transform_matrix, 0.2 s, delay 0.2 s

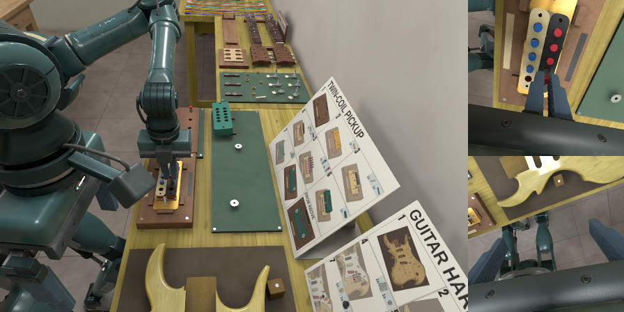R 364 -220 1163, 0 0 -100, 0 -100 0, 110. L 360 108 936, 1 0 -100, 99 13 1, 7. Base. Camera 525 -386 1471, -2 73 -68, 100 7 5
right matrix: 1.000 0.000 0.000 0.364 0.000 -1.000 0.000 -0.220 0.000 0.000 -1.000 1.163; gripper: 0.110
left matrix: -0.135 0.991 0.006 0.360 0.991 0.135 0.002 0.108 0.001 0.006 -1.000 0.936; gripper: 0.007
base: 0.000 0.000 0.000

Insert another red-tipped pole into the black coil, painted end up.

left matrix: -0.135 0.991 0.006 0.359 0.991 0.135 0.002 0.108 0.001 0.006 -1.000 0.921; gripper: 0.000
